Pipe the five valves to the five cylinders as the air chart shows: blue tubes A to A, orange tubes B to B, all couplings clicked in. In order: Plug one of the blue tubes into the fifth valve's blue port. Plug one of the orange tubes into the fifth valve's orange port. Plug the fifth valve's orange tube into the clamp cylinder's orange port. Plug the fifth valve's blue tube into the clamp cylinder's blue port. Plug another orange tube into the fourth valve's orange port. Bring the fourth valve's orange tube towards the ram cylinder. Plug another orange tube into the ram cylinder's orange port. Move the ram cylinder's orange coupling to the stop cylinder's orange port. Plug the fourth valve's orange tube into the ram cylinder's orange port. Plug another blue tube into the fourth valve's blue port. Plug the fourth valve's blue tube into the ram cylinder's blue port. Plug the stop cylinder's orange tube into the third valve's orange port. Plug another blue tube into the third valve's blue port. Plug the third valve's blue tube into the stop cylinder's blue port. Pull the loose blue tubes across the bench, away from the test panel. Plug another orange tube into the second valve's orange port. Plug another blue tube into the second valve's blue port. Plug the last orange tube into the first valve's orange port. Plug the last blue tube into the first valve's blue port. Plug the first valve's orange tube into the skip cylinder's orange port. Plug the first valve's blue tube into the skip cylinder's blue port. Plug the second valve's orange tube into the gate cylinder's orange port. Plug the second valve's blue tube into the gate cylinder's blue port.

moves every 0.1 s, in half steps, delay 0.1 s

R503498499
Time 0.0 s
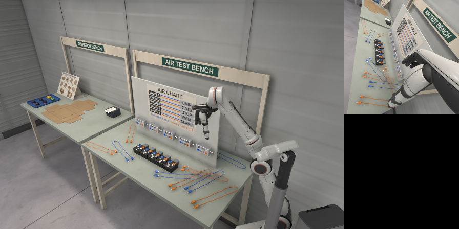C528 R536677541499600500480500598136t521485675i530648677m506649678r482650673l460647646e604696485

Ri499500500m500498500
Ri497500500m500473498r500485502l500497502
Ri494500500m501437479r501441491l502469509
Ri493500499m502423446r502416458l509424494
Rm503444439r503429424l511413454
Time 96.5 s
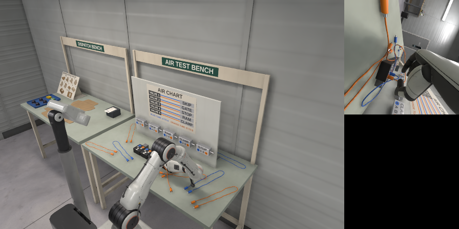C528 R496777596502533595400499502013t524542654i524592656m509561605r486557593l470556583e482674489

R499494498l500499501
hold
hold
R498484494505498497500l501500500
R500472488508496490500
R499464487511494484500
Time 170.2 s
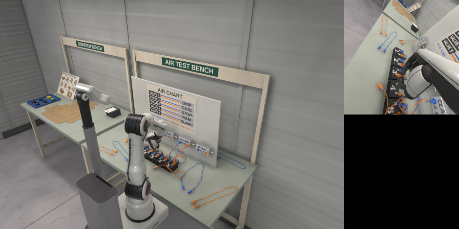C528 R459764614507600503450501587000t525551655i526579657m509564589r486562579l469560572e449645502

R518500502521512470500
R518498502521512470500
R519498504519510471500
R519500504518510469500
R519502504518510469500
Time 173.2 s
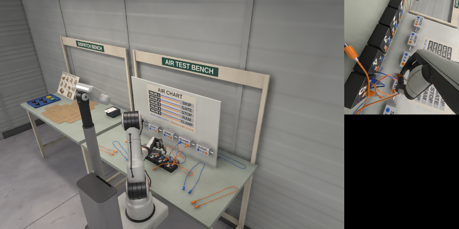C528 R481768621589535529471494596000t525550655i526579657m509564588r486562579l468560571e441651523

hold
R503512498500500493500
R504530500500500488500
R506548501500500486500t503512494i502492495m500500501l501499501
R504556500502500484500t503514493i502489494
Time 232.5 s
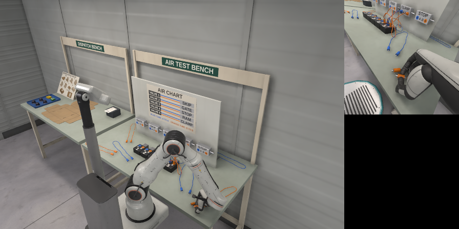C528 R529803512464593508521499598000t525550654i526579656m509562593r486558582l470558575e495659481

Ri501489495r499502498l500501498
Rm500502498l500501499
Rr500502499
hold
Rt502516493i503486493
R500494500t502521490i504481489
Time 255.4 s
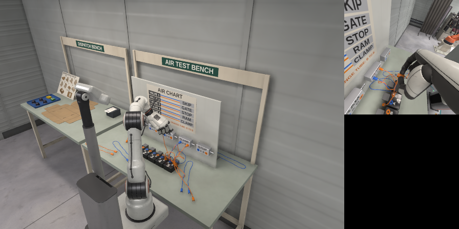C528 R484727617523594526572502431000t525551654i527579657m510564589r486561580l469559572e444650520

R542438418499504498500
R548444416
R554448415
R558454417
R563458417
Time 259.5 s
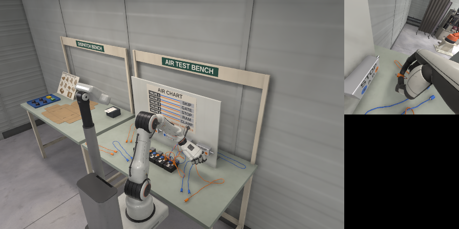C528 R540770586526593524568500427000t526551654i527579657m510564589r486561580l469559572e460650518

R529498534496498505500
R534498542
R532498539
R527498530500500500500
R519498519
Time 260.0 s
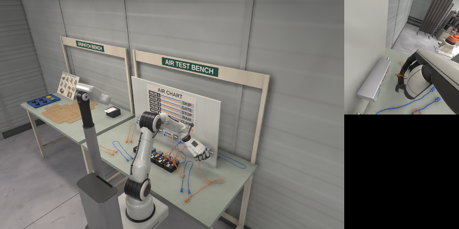C528 R547770595523595522569500427000t526551654i527579657m510564589r486561580l469559572e465654525

R512498511
R507498507
R507498507
R506498506
R506498506
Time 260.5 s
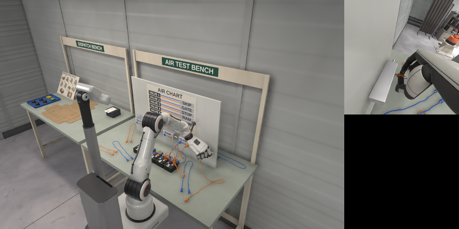C528 R551770599523595522569500427000t526551654i527579657m510564589r486561580l469559572e467657529

R506498506
R506498506
hold
R505498504
hold
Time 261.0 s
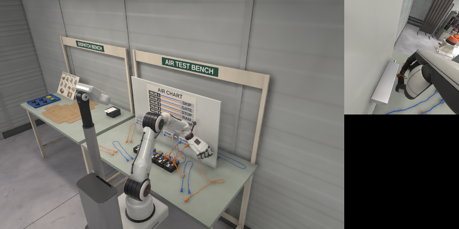C528 R552770600524595522568500427000t525551654i527579657m510564589r486561580l469559572e468657529

hold
R504498507t506520491i503480487
R507498510
R508498512
R510498512
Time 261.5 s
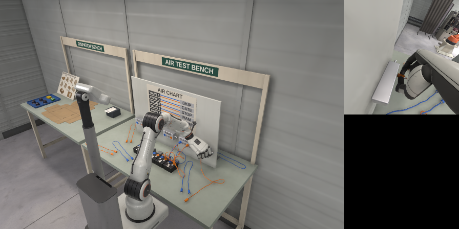C528 R552770600524595522568500427000t525551654i527579657m510564589r486561580l469559572e468658530

R511498514
R511498517t503520490i504480488
R509498513
R507498515
hold
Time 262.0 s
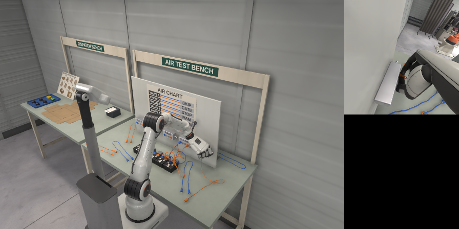C528 R553770601524595522568500427000t524552654i526579657m510564589r486561580l469559572e469659531

R505498516
hold
hold
R504498509t503515493i503484491
R502498506t501505498i501494498
R502498503498498501500t500499500i500500501
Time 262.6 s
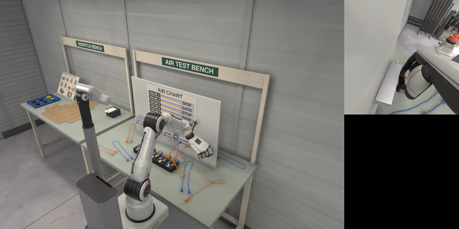C528 R553770601524594523568500427000t522552654i526580657m510564589r486561580l469559572e469659531

R501498502i500501500
Rt501498500i500501499
Rt501497500i500501499
R499494498t501493501i500506499m500499503r500499502l500499502
R499486498t501491500i499510499m500499508r500498506l501497504
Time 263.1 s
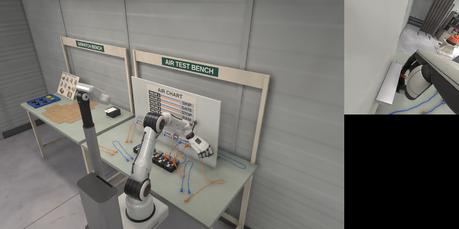C528 R553770602523595522569500427002t522550654i525583657m510564589r486561580l469559572e469658531

R499474498t501494500i499509499m500499508r500498505l501497508
R498464497i499504500m499500509r500498509l501499505
R495454492m499500508l500500503
R489452483m499499507r500499507l500500502
R482456476i500499500m500500503r500500503l500500502
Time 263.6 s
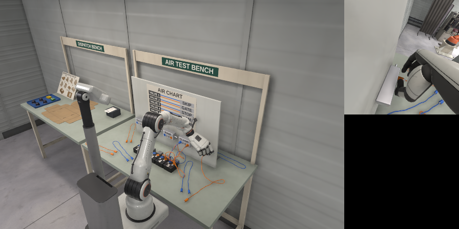C528 R553763601523595522569500427014t524542654i524592656m509563601r486558590l469556580e467656528

R478462474m500500502r500500502l501500502
R480474477m500500502l501500502
R486482483l501500502
R493492490l500500502
hold
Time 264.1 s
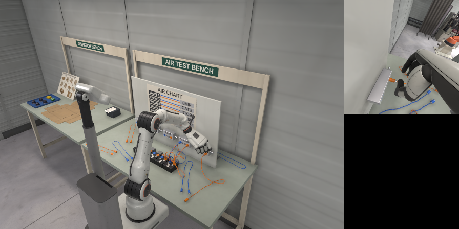C528 R548754596523595523569500427014t524542654i524592656m509562605r486557593l470556583e462651520

hold
Rr500500501
R498496497
R496480498500498500500
R493466500498494501500
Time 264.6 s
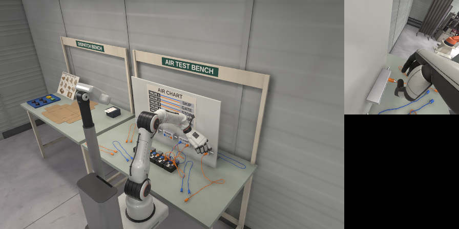C528 R548753595523595522569500427014t524542654i524592656m509561605r486557594l469556584e462651520

R484464505497486499500
R475472509494478499500
R467482512492474498500
R464492514490472499500
R460498516492470498500
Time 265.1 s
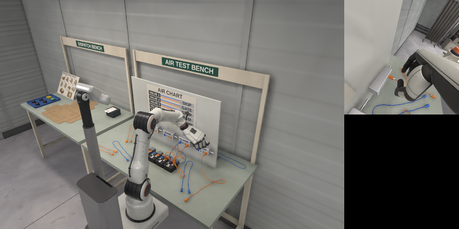C528 R541746598520596521581496441014t524542654i524592656m509561605r486557594l469556584e458649515

R458502516493468500500
R456502517491466501500
R455502519490466499500
R455502519492468498500
R453502519493468500500
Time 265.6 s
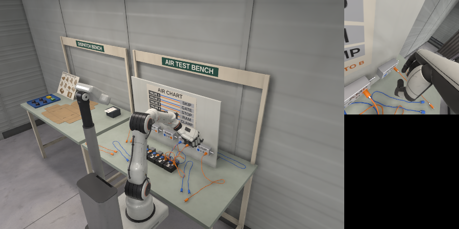C528 R531747603516597517594491466014t524542654i524592656m509561605r486557594l469556584e454647511

R453502519491468501500
R449500521491466501500
R449502521491468501500
R449502521493468500500
R450504523493468500500
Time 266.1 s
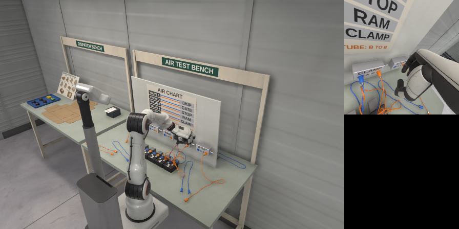C528 R516748610511599512599489500014t524542654i524592656m509561605r486557594l469556584e450646507

R449504521491466501500
R448506522490466499500
R450506523490466499500
R450510523491468501500
R452512522492468503500
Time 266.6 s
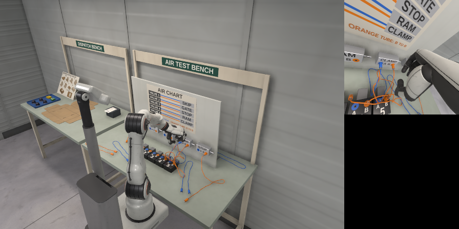C528 R502750616510599506594489532014t524542654i524592656m509561605r486557594l469556584e448645506

R451514520493468500500
R455516519493468500500
R454522520491466501500
R455526519491468501500
R457532518491468501500
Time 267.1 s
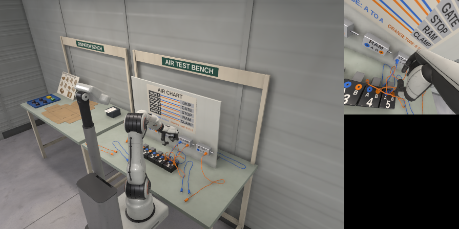C528 R489756622510600499580492560014t524542654i524592656m509561605r486557594l469556584e447646508

R460536519494468502500
R461544518494468502500
R464550514493470500500
R472554511494476502500
R478552510497482502500
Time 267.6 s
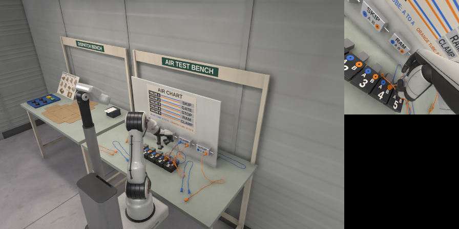C528 R478768627512599494559498581014t524542654i524592656m509561605r486557594l469556584e447648514

R486548504498488501500
R493538500500494500500
R499522498501498502500
R501512497
hold
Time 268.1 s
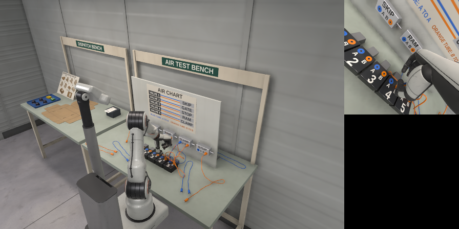C528 R475778628512599492552500585014t524542654i524592656m509561605r486557594l469556584e448650521

hold
hold
R499506498
R497518499
R497528499
R499534498502498499500
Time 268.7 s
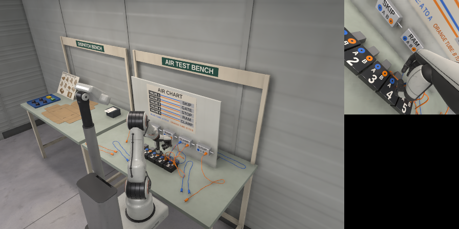C528 R475780629512599493552500585014t524542654i524592656m509561605r486557594l469556584e448651523

R500534496
R500530496
R501522497
R501516497
R501506497
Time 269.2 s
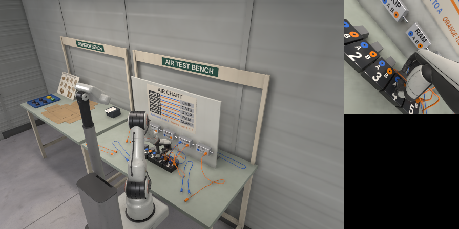C528 R475789629512599493552500586014t524542654i524592656m509561605r486557594l469556584e448653528

R501502497
hold
hold
hold
hold
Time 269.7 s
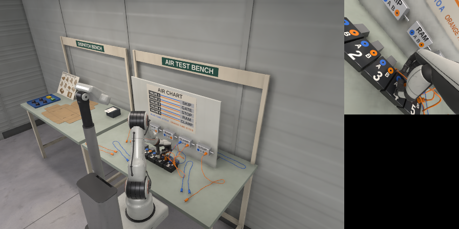C528 R475791629512599493552499586014t524542654i524592656m509561605r486557594l469556584e448654529

R496494500500502500500
R489490502
R485490503
R487490501
R491492501
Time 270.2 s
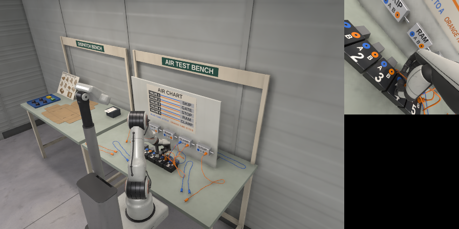C528 R473789629512599493552499585014t524542654i524592656m509561605r486557594l469556584e447654529

R496494500
R497496499
hold
hold
hold
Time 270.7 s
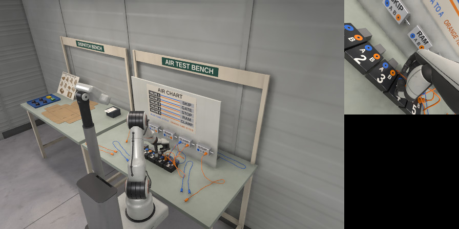C528 R471788630512599493552499585014t524542654i524592656m509561605r486557594l469556584e447653528

Rt501504500i501495500
hold
Ri500495500
Rt500502500i500495500
Rt500502500i500495500
Rt500502501i501495500
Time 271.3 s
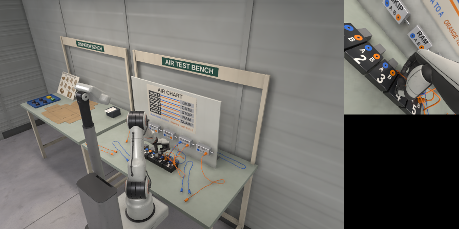C528 R471788630512599493552499585007t525546654i525587657m509561605r486557594l469556584e447653528

Rt500503501i501495500
Rt500504500i501495500
Rt500504500i500495500
Rt500504500i500494500
Rt500504500i500494500
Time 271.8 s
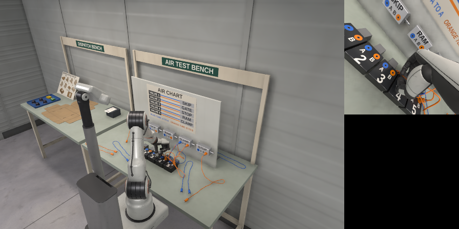C528 R471788630512599493552499585000t525551655i526579657m509561605r486557594l469556584e447653528

Rt500504499
Rt500505500i501494499
Rt500504500i501495498
Rt500504500
Rt500505499
Rt500501499i500500499
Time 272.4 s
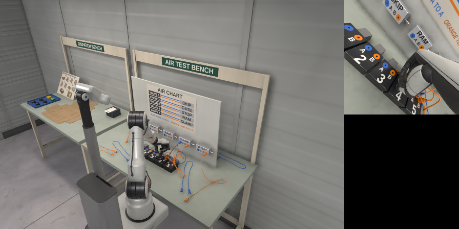C528 R471788630512599493552499585000t524556655i527573657m509561605r486557594l469556584e447653528

Rt500502498i500498498m500500498r500500498l501500499
Rm500500496r500500496l501500497
Rm500500495l501500496
Rm500500495r500500496l500500496
Rm500500496r499501496l500501497
Rm500500497
Ri500498499r499501498
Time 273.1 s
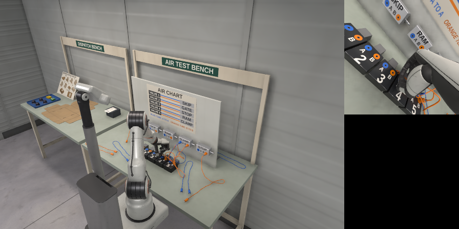C528 R471788630512599493552499585000t524556654i527574657m509562599r486557588l470556579e447653528

hold
Rt500501499r500501499
Ri500499499m499500499
Rt500500499i500501499m499500500
Rt500494500i499508500m499500503r500499503l500499502
Rt500487502i499516500r500500503l501498504
Rt500486501i498517500m500500503r500500503l501499506
Ri499511500m500500503r500500503l501499503
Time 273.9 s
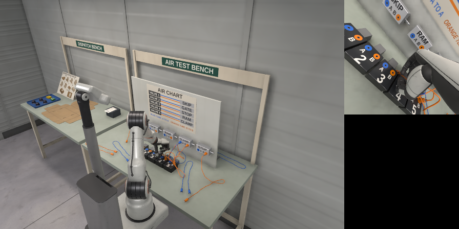C528 R471788630512599493552499585004t524548655i526585656m508562600r486558589l470556581e447653528

Rm500500503r500500503l500500502
Rm500500503l500500501
Rm500500503r500499502
Rt500501500
hold
Ri499500500
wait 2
R508504497498500501500
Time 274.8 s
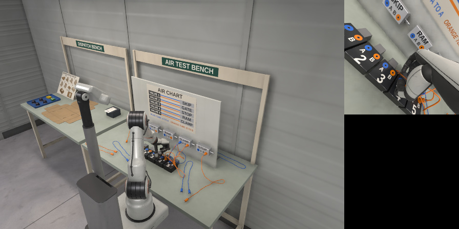C528 R471788630512599493552499585014t524542655i525593657m508562605r486557593l470555585e447653528

R513508499
R516510499
R515508497
R512506497
R508504497
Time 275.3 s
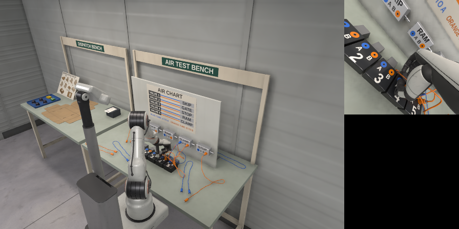C528 R474790630512599492552501585014t524542655i524593657m508562605r486557593l470555585e448654530

hold
R502498499
Ri500499500
hold
Rt500502500i500497500
Rt500504500i500495500
hold
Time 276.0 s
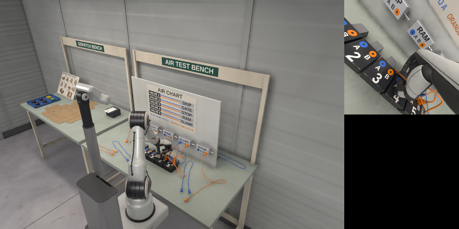C528 R475791630512599492552500585013t524543655i524592657m508561605r486557593l470555585e448655531

Rt500503500i501494500
Rt500502500i501494500
Rt500502500i501494500
Rt500502500i500494500
Rt500503500i500494499
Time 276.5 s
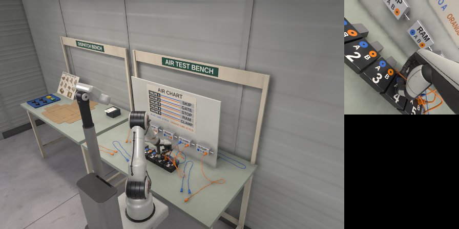C528 R475791630512599492552500585004t524547655i526584657m508561605r486557593l470555585e448655531

Rt500504500i500494499
Rt500504500i501494500
Rt500504500i501494500
Rt500504500i501494500
Rt500504500i500499499
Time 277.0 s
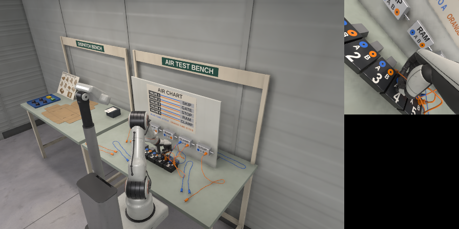C528 R475791630512599492552500585000t524552655i526578658m508561605r486557593l470555585e448655531

Rt500505499
Rt500505499
Rt500505500
hold
Rt501504500
